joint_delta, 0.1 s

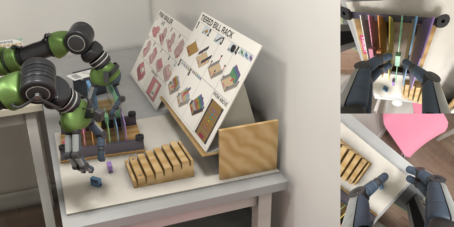R joints 21 -12 124 30 -82 113, 443 -321 137, 18 -19 -97, -73 -69 0, 38, tips 0 -28 145, 12 27 146, -12 27 146. L joints -25 10 97 -9 -73 -160, 531 18 110, -10 -4 -99, 99 -11 -9, 21, tips 0 19 146, 12 -19 147, -12 -18 147. Torso joints 694. Base. Camera 352 -1324 691, 25 88 -41, 95 -29 -5

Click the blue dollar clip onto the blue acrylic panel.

R500500500500500500501t500501500i500500500m500499500 L491478537482516507501t500500499i500500500m500500500 B500500500
